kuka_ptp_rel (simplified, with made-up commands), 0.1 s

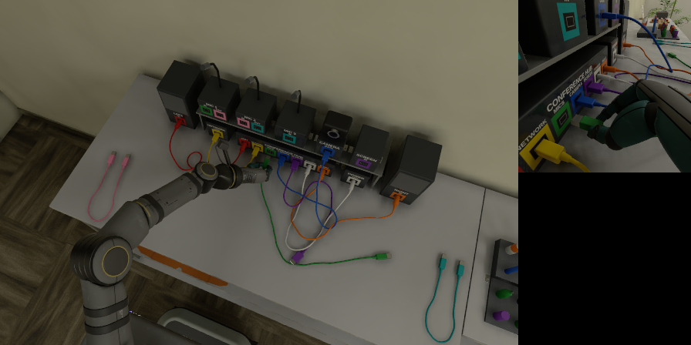R joints -33 52 -40 84 139 -26 -25, 671 -60 37, 71 -1 -70, -1 -100 0, 2, tips 14 30 104, 14 50 105, 6 38 52. Torso joints 494. Base. Camera 233 -233 1000, 39 17 -91, 37 -93 -1

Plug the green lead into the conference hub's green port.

GRIP(0.0)
SET_thumb({thumb_x -1.0, thumb_y -4.2, thumb_z 2.1})
SET_index({index_x -1.0, index_y 3.0, index_z 2.0})
